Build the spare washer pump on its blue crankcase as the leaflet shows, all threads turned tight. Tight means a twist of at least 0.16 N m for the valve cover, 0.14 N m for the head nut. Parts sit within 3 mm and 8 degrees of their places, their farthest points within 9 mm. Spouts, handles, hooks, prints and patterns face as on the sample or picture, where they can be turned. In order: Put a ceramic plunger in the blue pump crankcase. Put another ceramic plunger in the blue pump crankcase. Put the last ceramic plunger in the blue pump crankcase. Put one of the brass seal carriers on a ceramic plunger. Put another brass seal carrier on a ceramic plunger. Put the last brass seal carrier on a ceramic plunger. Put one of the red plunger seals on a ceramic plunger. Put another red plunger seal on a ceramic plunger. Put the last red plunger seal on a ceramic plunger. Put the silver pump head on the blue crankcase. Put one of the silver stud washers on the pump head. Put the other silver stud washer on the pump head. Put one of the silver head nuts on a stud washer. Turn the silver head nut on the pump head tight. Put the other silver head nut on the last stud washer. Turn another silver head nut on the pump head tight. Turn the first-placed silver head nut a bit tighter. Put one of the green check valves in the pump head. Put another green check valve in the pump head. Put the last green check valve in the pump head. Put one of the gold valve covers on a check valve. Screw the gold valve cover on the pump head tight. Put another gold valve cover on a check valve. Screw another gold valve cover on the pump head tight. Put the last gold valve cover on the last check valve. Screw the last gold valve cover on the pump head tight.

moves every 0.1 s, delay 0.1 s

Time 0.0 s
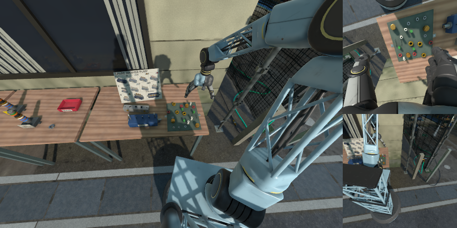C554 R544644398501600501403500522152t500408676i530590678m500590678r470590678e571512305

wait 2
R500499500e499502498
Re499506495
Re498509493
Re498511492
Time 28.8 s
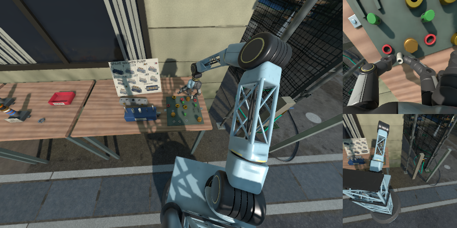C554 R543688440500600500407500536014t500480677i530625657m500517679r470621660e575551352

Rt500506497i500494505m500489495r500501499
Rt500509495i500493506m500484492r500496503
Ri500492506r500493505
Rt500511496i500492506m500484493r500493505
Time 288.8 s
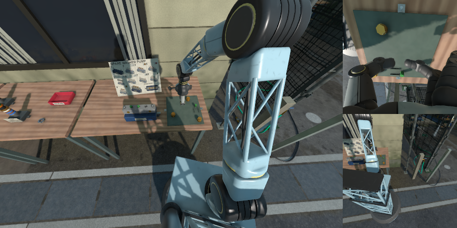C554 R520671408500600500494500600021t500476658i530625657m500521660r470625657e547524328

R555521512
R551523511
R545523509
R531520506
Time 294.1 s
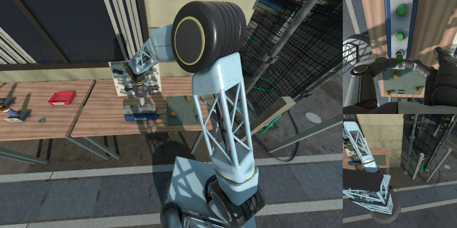C554 R446658390500600500494500600011t500481658i530594676m500515660r470595676e513526321

hold
hold
hold
hold
hold
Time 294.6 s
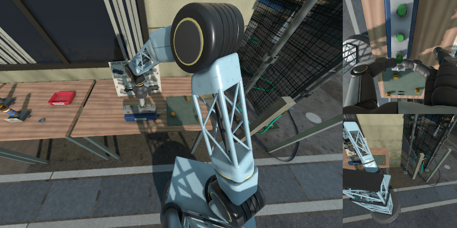C554 R446658390500600501494499600011t500481658i530594676m500515660r470595676e513526321

hold
R501501500500500497500
R501502500500500495500
R500502499500500496500
R501501500
R502501500
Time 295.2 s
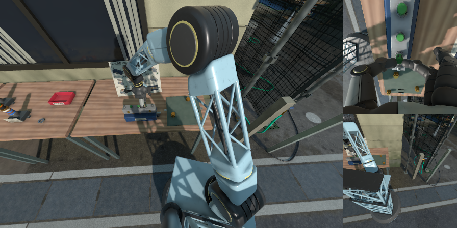C554 R446659390504600500494500600011t500481658i530594676m500515660r470595676e511527321

R501503500
R500506500
R500506500
R500507500
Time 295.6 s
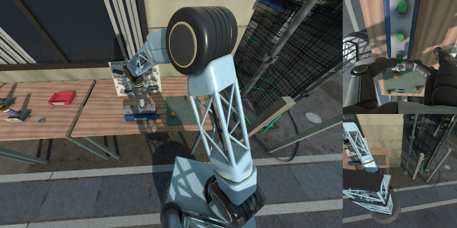C554 R446660390504600501494500600011t500481658i530594676m500515660r470595676e511527321

R500509500
R500512500500500499500
R501513499
R500514499m500485493
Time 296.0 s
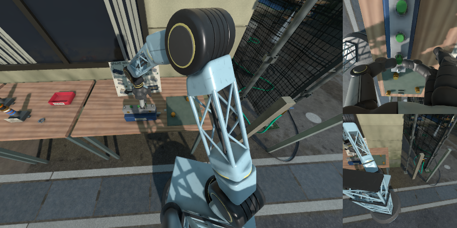C554 R446662391505600501494499600011t500480658i530594676m500515660r470595676e509528322

R501514500
R501512500
R501511500
R500510500
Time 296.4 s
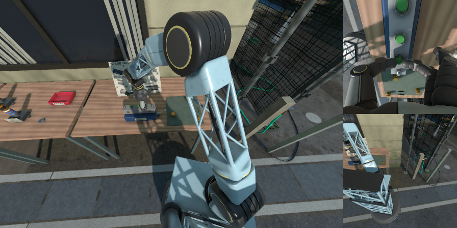C554 R446665391505600501494500600011t500480658i530594676m500515660r470595676e509529323

hold
hold
R500506499
R500503499t500508497m500488495
R500501499t500503499m500496498
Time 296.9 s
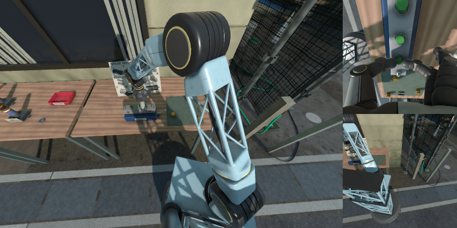C554 R446665390505600501494499600011t500480658i530594676m500515659r470595676e509529323

R501500499t500499500m500499500
R501499500m500501500
R500498500t500498500m500501500
R500495500t500498500m500502500
R500491499t500496500i500510495m500505500r500510495
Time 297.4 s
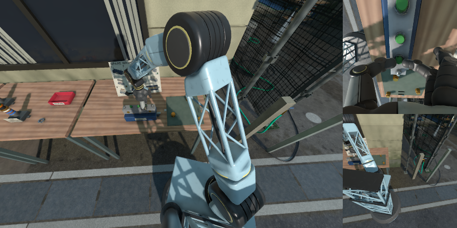C554 R446665390505600501494500600013t500479658i530594676m500516660r470595676e509529323

R501488500t500497500i500516491m500505500r500519489
R501487500i500522488m500504500r500520488
R500492500i500516490r500518488
Ri500512491r500513491
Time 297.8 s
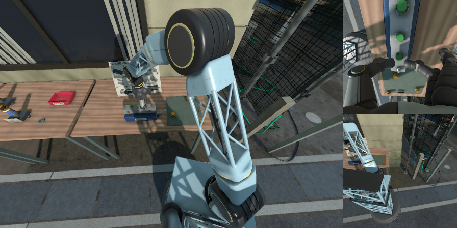C554 R447660390505600501494499600021t500476658i530614666m500521660r470613666e510527321

Ri500506495r500508494
R500500500i500504496r500504497
hold
Rt500498503i500501499m500503503
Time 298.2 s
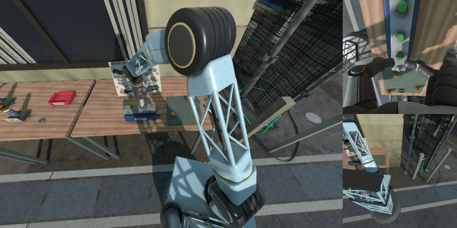C554 R446660390505600501494500600022t500476658i530619661m500521660r470623658e510527321

Rt500484514i500502498m500518513r500502498
Rt500462521i500503497m500542520
Rt500446516i500504497m500556515
Rt500448505m500549504
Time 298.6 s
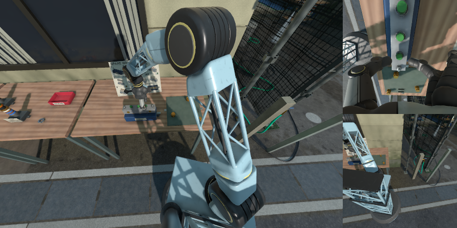C554 R446660390505600501494500600074t500452675i530622659m500550678r470623659e510527321

Rt500467499m500530498
Rt500482496
hold
hold
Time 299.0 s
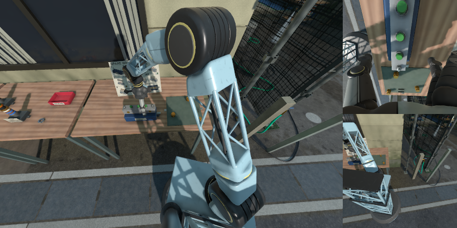C554 R446660390505600501494500600152t500410677i530625657m500590678r470623659e510527321

R501496500t500501499m500496500r500502498
R504492500t500505500m500493500
R511487500500497500500t500508500m500491500
R518485499500492501500t500510500m500490500
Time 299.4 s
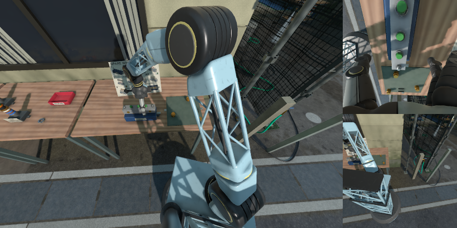C554 R447658390505600501494500600149t500412676i530624657m500585679r470622659e512526320

R524486499500484501500t500510499m500490499
R527489499500476501500t500508499m500490499
R526493499500472501500t500507500m500490500
R525495500500470501500t500506500m500490500
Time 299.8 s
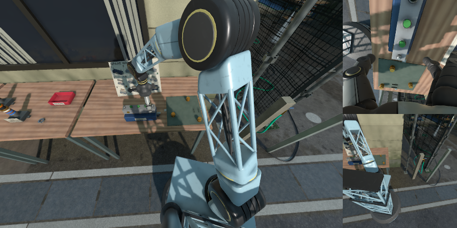C554 R458653390503600503464499593123t500424676i530624657m500570678r470622660e521521317

R524497499499470500500t500507500m500489500
R524498500499470500500t500508500m500489500
R524500500499471500500t500508500m500489500
R524501499499471501500t500508500m500488500
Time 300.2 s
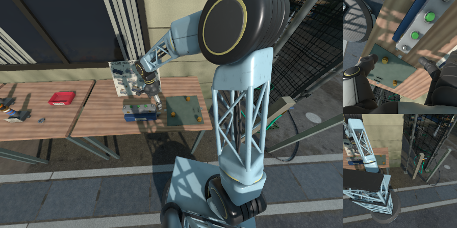C554 R466652390502600503432499574104t500431676i530624657m500559678r470622660e530518317

R524502499499471501500t500508500m500488500
R524503499499471500500t500509500m500488500
R524504500500470500500t500509500m500489500
R523505499499470500500t500510500m500489500
